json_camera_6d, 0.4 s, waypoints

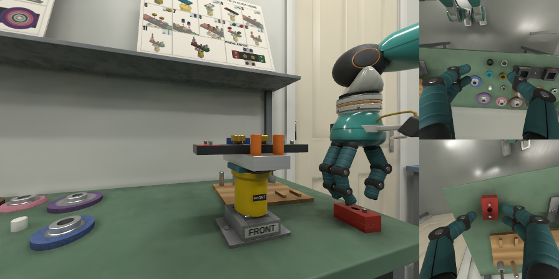R 277 98 262, 0 100 0, -99 0 -14, 45, tips 0 -32 146, 12 31 147, -12 31 147. L -268 -75 55, 1 100 1, -96 1 -27, 64, tips 0 41 145, 12 -40 147, -12 -40 147. Base. Head -18 0. Camera 159, 0 -100 0
{"right": {"position": [0.277, 0.098, 0.262], "rotation": [0.143, 0.001, -0.990, -0.990, -0.004, -0.143], "gripper": 0.045, "thumb": [0.000, -0.032, 0.146], "index": [0.012, 0.031, 0.147], "middle": [-0.012, 0.031, 0.147]}, "left": {"position": [-0.268, -0.075, 0.055], "rotation": [0.269, 0.004, -0.963, -0.963, 0.010, -0.269], "gripper": 0.064, "thumb": [0.000, 0.041, 0.145], "index": [0.012, -0.040, 0.147], "middle": [-0.012, -0.040, 0.147]}, "base": [0.000, 0.000, 0.000], "head": [-0.315, 0.001]}

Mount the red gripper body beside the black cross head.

{"right": {"position": [0.273, 0.133, 0.264], "rotation": [0.151, 0.009, -0.988, -0.989, -0.003, -0.151], "gripper": 0.046, "thumb": [0.000, -0.032, 0.146], "index": [0.012, 0.031, 0.147], "middle": [-0.012, 0.031, 0.147]}, "left": {"position": [-0.268, -0.075, 0.055], "rotation": [0.269, 0.004, -0.963, -0.963, 0.010, -0.269], "gripper": 0.064, "thumb": [0.000, 0.041, 0.145], "index": [0.012, -0.039, 0.147], "middle": [-0.012, -0.039, 0.147]}, "base": [0.000, 0.000, 0.000], "head": [-0.313, 0.001]}
